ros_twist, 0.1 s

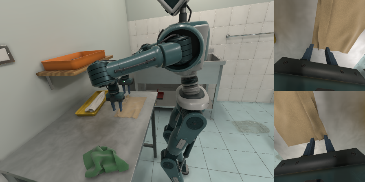R 442 -130 877, 0 1 -100, 100 -2 0, 32. L 425 114 871, 0 0 -100, -100 1 0, 40. Base. Camera 66 767 1330, 28 -86 -42, -96 -26 -10

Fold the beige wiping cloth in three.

right_twist: {linear: {x: 0.000, y: 0.000, z: 0.000}, angular: {x: 0.00, y: 0.00, z: 0.00}}
right_gripper: {position: 0.032}
left_twist: {linear: {x: 0.000, y: 0.000, z: -0.035}, angular: {x: 0.00, y: 0.00, z: 0.00}}
left_gripper: {position: 0.040}
cmd_vel: {linear: {x: 0.000, y: 0.000}, angular: {z: 0.00}}
